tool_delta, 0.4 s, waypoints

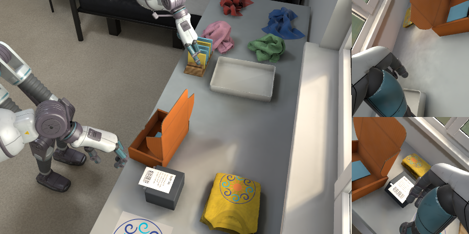R -222 891 597, 0 100 0, 100 0 -4, 44, tips 21 26 153, 30 90 154, 5 91 154. L 73 913 1180, 26 96 12, -39 -1 92, 73, tips 22 5 153, 21 -121 154, 9 -54 93. Base. Camera 1830, 0 75 66, 100 0 0

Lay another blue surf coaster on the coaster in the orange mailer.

R500500500500500500501t500500500i500500500 L437581544472483434501t500500500i500500500m500499500 B500500500
